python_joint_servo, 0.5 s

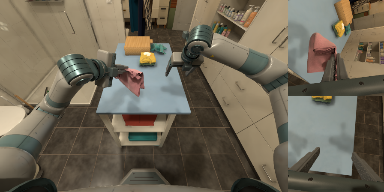R joints 79 40 -68 121 -116 100 72, 627 -184 241, 44 0 -90, 0 -100 0, 103. L joints 51 29 -37 143 36 -102 -47, 582 94 308, 76 -37 -54, 48 -24 84, 6. Torso joints 767. Base. Head 0 50. Camera 133 1 638, 64 0 -77, 0 -100 0
right.servo_j([1.370, 0.704, -1.180, 2.105, -2.030, 1.752, 1.258])
right.gripper.move(0.103)
left.servo_j([0.889, 0.498, -0.640, 2.500, 0.630, -1.782, -0.815])
left.gripper.move(0.006)
torso.move(0.767)
base.move(0.000, 0.000, 0.000)
head.move(0.000, 0.872)

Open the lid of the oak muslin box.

right.servo_j([1.370, 0.705, -1.180, 2.104, -2.030, 1.751, 1.257])
left.servo_j([0.889, 0.497, -0.641, 2.499, 0.630, -1.782, -0.816])
base.move(0.001, -0.041, 0.060)
head.move(-0.002, 0.871)
